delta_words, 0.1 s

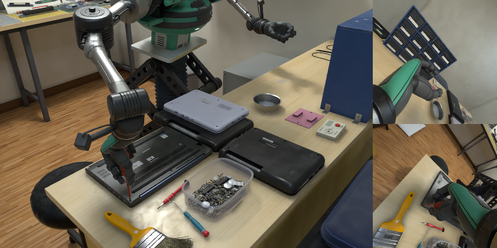R -148 496 595, 24 97 -8, -69 22 69, 10, tips 15 32 124, 24 58 125, 6 56 125, -10 44 56, -22 42 51. L 365 377 1314, -19 2 -98, -98 3 20, 42, tips 15 -18 124, 23 -75 126, 6 -75 125, -10 -40 66, -21 -39 60. Base. Camera 584, -1 51 86, 100 2 0

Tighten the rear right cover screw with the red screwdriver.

R right 1 down 2 tipaway 1 cw 22 close 9t502517495i498492497m500495498r500500500l500500500 L near 1 open 1t500500500i500500500m500500500r500500500l500500500 B500500500
